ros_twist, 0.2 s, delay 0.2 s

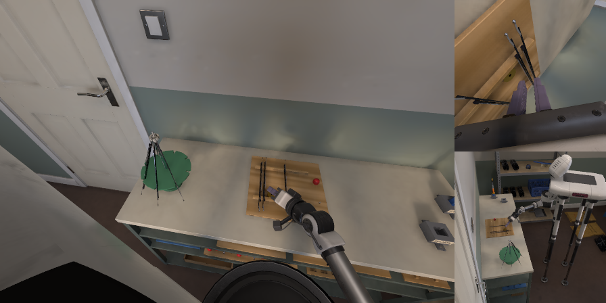R 660 79 70, 51 68 -52, -26 70 66, 14. Base. Head 30 47. Camera 239 40 709, 59 34 -73, 50 -87 0

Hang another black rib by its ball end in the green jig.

twist: {linear: {x: 0.019, y: 0.004, z: -0.020}, angular: {x: 0.04, y: 0.02, z: 0.04}}
gripper: {position: 0.014}
cmd_vel: {linear: {x: 0.000, y: 0.000}, angular: {z: 0.00}}
head: {pan: 0.00, tilt: 0.00}
